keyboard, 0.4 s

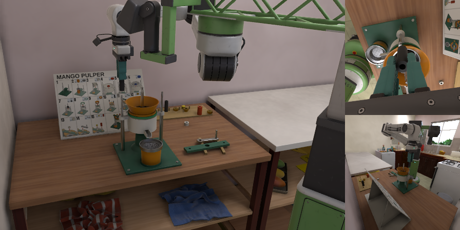R -183 365 1216, 0 100 0, -36 0 93, 18. Base. Camera 703, 2 40 92, 100 -4 0

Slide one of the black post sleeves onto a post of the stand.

> a1 f9 s4 x18
